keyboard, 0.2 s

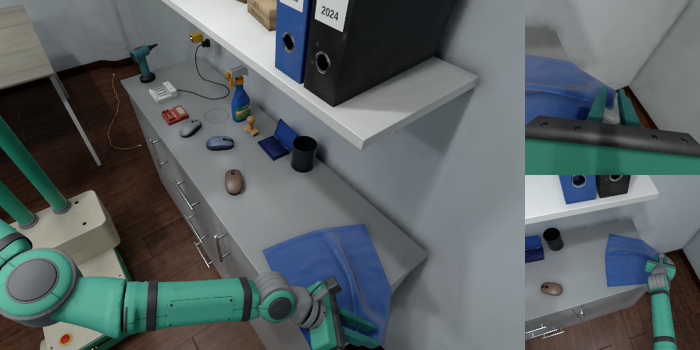R 238 752 197, 80 59 -10, -1 -15 -99, 25. Camera 779, 0 74 67, 100 0 0

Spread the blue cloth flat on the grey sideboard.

> s1 z12
